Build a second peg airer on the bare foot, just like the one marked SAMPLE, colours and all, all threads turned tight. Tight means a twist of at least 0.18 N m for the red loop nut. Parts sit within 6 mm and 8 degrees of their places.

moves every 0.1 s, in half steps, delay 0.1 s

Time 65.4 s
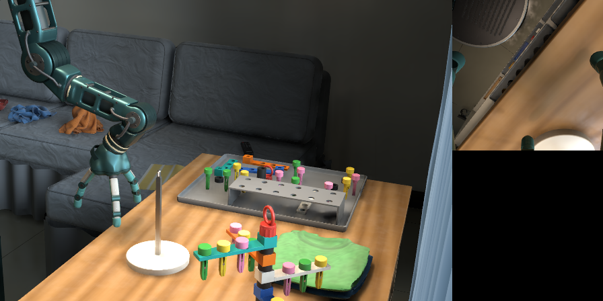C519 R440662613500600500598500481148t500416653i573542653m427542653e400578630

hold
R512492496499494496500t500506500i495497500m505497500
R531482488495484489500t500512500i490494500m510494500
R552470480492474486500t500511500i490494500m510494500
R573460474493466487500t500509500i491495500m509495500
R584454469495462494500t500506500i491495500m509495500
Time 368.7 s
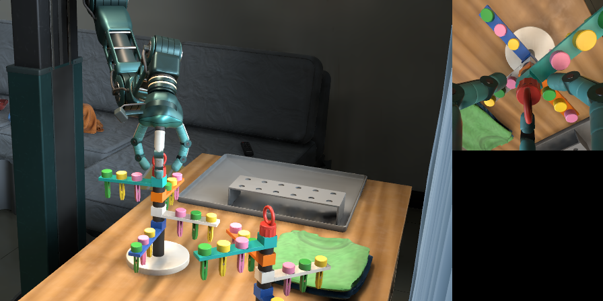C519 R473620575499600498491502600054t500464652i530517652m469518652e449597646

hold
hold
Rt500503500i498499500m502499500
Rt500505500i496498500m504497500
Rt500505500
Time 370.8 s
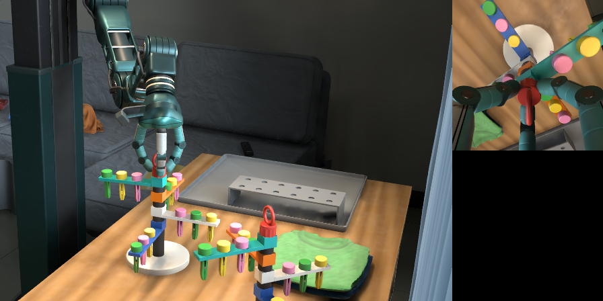C519 R473620575500600500485500599023t500482652i519511652m483510652e448596645

R500504500501550502500
R500506500501564502500i485491493m514492493
R498506501500570500500t500512495i484490492m515491492
R500506503500570500500t500513494i482489491m517490491
R501508502501570502500t500515493i481488489m519489489
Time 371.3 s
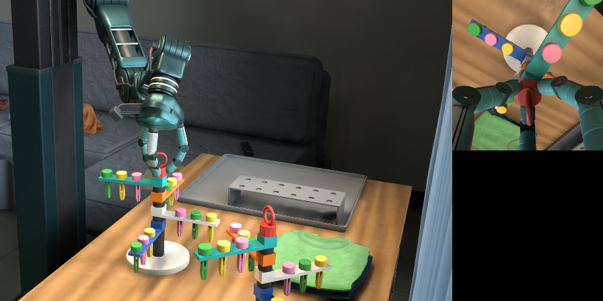C519 R472620575500600499531500595023t500482652i518511652m483510652e453593645

R501508502501572502500
R501506502501572502500
R501508502502572499500
R501508502502570499500
R501508502501568502500
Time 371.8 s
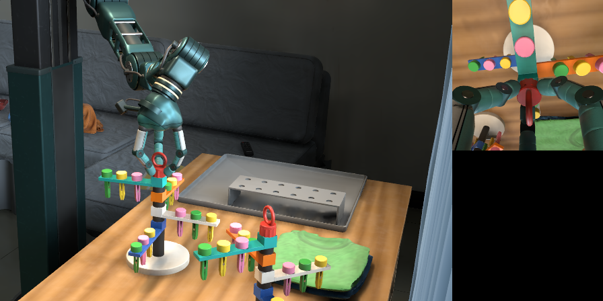C519 R472621575500600499583500556022t500482652i518511651m483510652e458582641

R501508502501556502500
R501508502502542499500
R501508502502522499500
hold
hold
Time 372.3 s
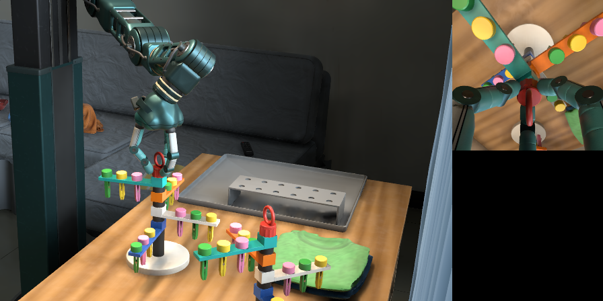C519 R472621575500600499599500516022t500482652i518511651m483510652e460567637

R504504502t500511495i486491493m514492493
R504500502t500504498i495497498m505497498
R503500500502500499500t500499500i501500500m499500500
R503500500502498499500t500499500
R501500502500482500500t500499500i501501500m499501500
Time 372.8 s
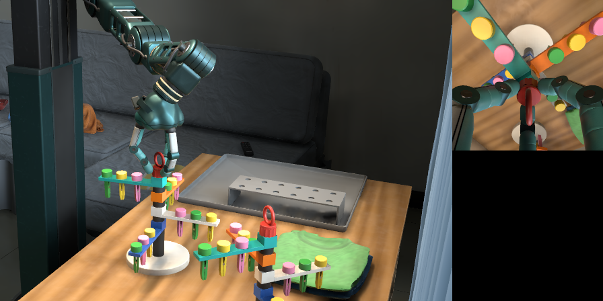C519 R472620575500600500599500515026t500480652i520511652m482510652e460566636

R501500502500464500500t500498500i502501500m498501500
R501500502500442500500t500497500i503502500m497502500
R501500502500424500500t500497499
R500500500500416500500i500500499
R500500500500416500500t500498500i499499500
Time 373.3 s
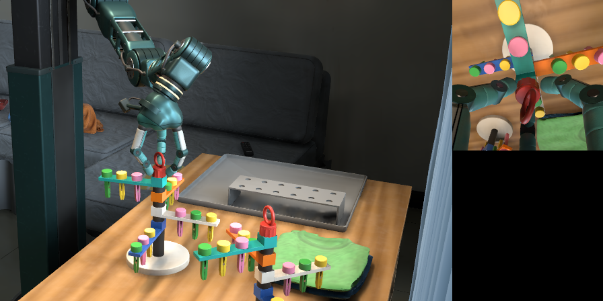C519 R473620575500600500580500559033t500476652i523513652m479512652e458581641

R498500501500416500500
R498500501500416500500i500500501m499501500
R500500500500414500500t500499500i501501500
R500500500500418500500i501501500
R497500500499434498500
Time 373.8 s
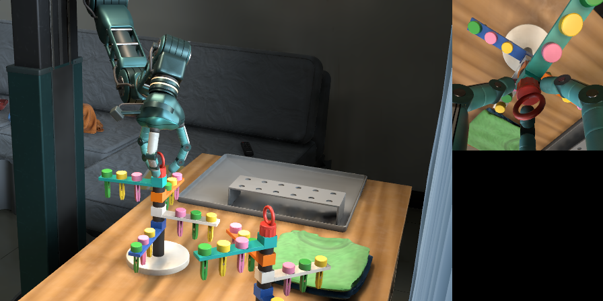C519 R473620575500600500515500599035t500474652i522513652m478513652e452593645

R498500501499452498500
R500502500500474500500m499500500
hold
R500500500
hold
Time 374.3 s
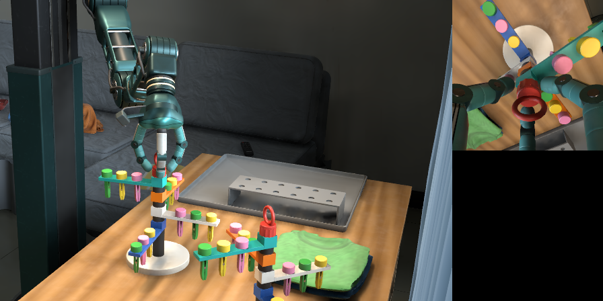C519 R473620575500600500485500599036t500474652i523513652m477513652e449596645

Rt500501500i498499500m502499500
Rt500503500i497498500m504498500
hold
Rt500503500i497498500m504498500
Rt500503500i497498500m504498500
Rt500503500i496498500m504498500
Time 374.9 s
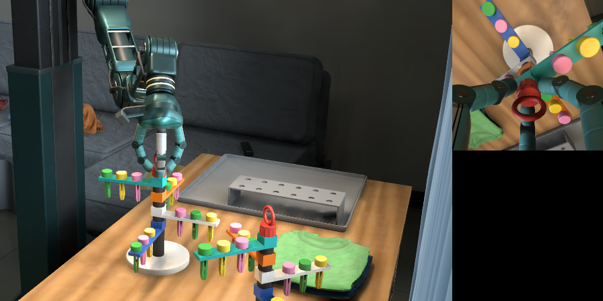C519 R472620575500600500485500599028t500478652i520511652m481511652e448596645

Rt500503501i501500500m499500500
Rt500504501
Rt500502499i495497498m506497498
Rt500507496i486492494m514492494
Rt500513492i479488489m521488489
Rt500514492i479488488m521488488
R500498500500502500500
R500500500500514500500t500513494
